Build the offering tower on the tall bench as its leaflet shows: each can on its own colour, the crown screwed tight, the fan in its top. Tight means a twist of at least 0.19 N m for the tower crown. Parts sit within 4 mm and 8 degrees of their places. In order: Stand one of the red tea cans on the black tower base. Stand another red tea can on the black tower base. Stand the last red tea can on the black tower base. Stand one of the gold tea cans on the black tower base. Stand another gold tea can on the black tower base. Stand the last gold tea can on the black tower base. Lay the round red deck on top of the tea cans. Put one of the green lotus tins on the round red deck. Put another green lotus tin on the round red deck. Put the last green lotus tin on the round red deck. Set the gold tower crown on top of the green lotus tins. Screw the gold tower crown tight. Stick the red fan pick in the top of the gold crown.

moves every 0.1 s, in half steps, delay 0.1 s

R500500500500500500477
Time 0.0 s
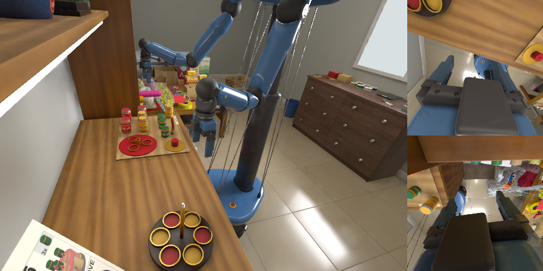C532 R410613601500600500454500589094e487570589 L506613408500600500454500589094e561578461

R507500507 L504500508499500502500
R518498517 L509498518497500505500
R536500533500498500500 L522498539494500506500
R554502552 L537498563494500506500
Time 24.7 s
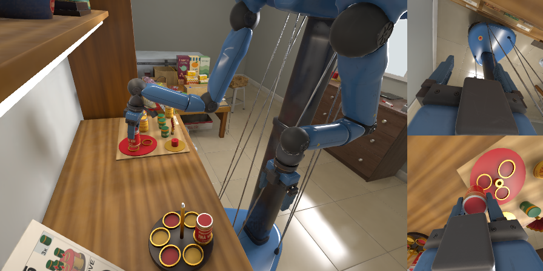C532 R428630449482598501504500600050e513590469 L568631369500600500455500589094e640573405

R546500396498488499500
R545500398498490499500
R545500398500490500500
R545498398500488500500
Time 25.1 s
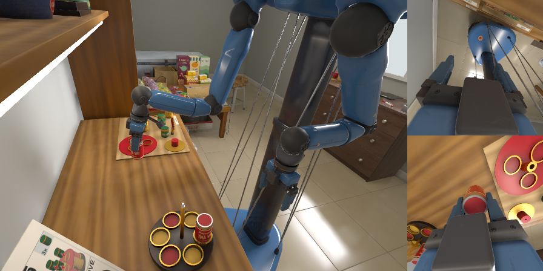C532 R438630426482598500496500600050e517591464 L568631369500600500455500589094e640573405

R545498398498488499500
R545500398498490499500
R545500398498490499500
R545500398498488499500
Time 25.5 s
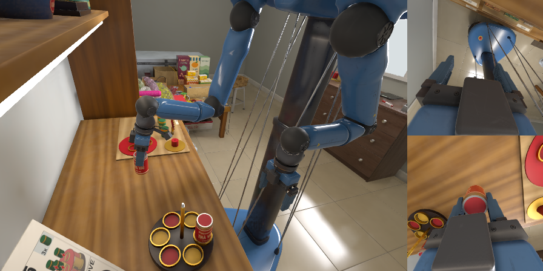C532 R448631404483598498487499599050e518590457 L568631369500600500455500589094e640573405

R547500399500488500500
R547500399500490500500
R547500399498490499500
R547500399498488499500
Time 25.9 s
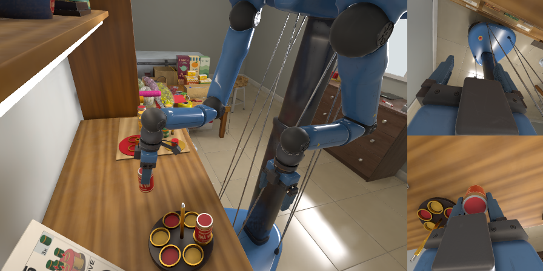C532 R458631382483598497479499598050e517587447 L568631369500600500455500589094e640573405

R548502400500488500500
R548502400499490502500
R550502401497490501500
R552504402498488499500
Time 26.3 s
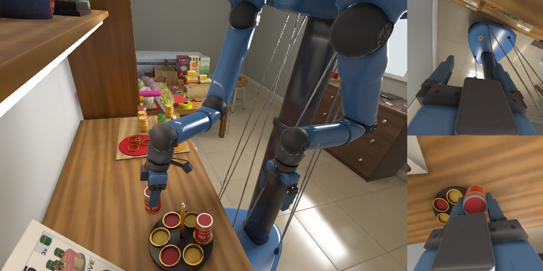C532 R469632359483598496471499596050e516581434 L568631369500600500455500589094e640573405

R552506402498488499500
R550508409498488499500
R546510418500490500500
R537512436500490500500
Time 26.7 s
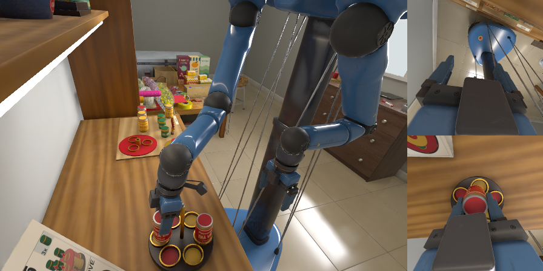C532 R480634339484599494463499593050e517572419 L568631369500600500455500589094e640573405

R526514453498490499500
R516516472498492499500
R509514487497494501500
R502508497499496502500
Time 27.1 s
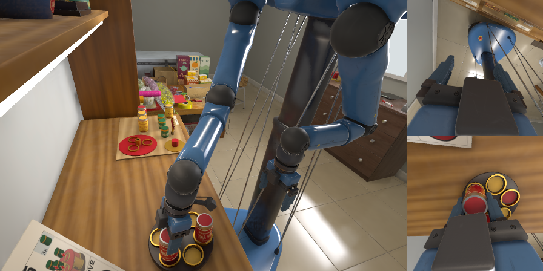C532 R486638329484599493457500590050e518562408 L569631368500600500455500589094e640573405

R500502500500498500500
hold
hold
hold
R499502502
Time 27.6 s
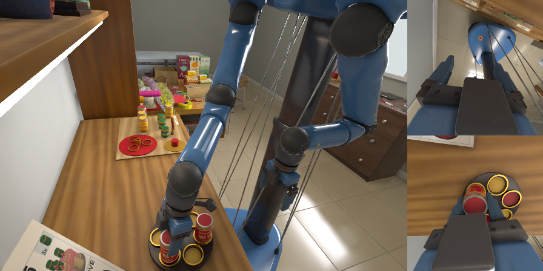C532 R486639329484598492456500590050e518561408 L568631369500600500455500589094e640573405

R499508502
R500510500
R500510500
R500508500
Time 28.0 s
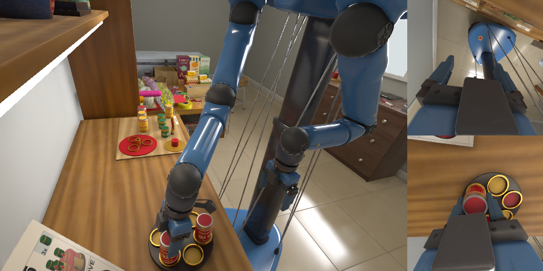C532 R486640329484598492456500590050e518560407 L568631369500600500455500589094e640573405

R500510500500500500514
R500506500500500500511
R500500500
hold
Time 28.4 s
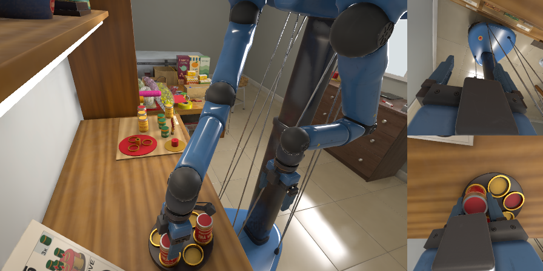C532 R486643329484598492456500590050e517559406 L568631369500600500455500589094e640573405

hold
hold
hold
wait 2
R500486500
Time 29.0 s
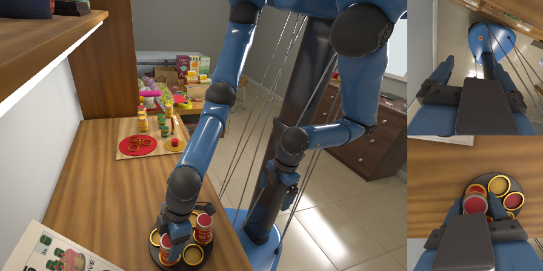C532 R486642329484598492456500590061e517559406 L568631369500600500455500589094e640573405

R499470502500500500509
R498452506
R494446517501498498500
R483458544501496498500
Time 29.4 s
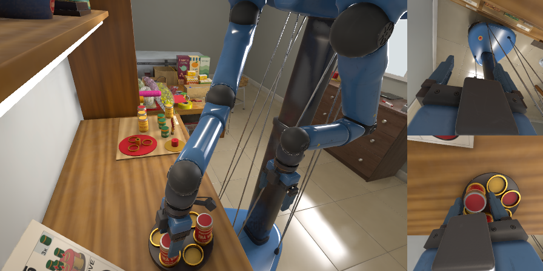C532 R485636330484598492456500590068e518563409 L568631369500600500455500589094e640573405

R472478572501494498500
R465492594501494498500
R459498602501494498500
R460502605504492498500
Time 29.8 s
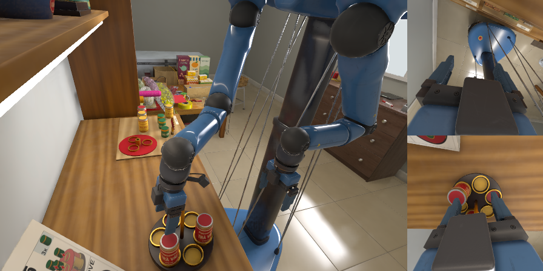C532 R480630344486599492452501588070e518575423 L569631369500600500455500589094e640573405

R463502605504492498500
R463502605501494498500
R462502606501494498500
R463502607504494498500
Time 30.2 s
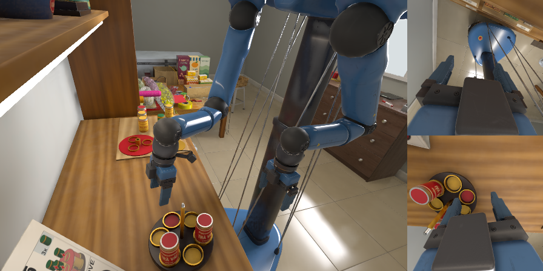C532 R472630367488599492448501585070e519585440 L568631369500600500455500589094e640573405

R463500607504494498500
R464500606503494499500
R464502606503494499500
R466502604504494498500
